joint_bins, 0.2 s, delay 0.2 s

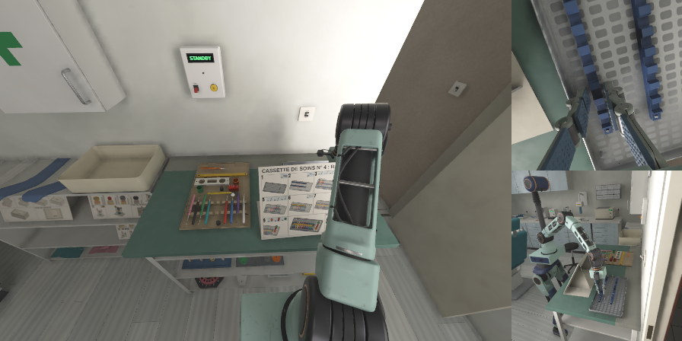R joints 18 54 -13 74 17 49 -126, 604 -265 37, 10 0 -100, 100 0 10, 23. Torso joints 421. Base. Camera 3 132 682, 72 -3 -69, -4 -100 0

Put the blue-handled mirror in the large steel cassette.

113 118 121 135 130 132 151 42 128 128 128 128
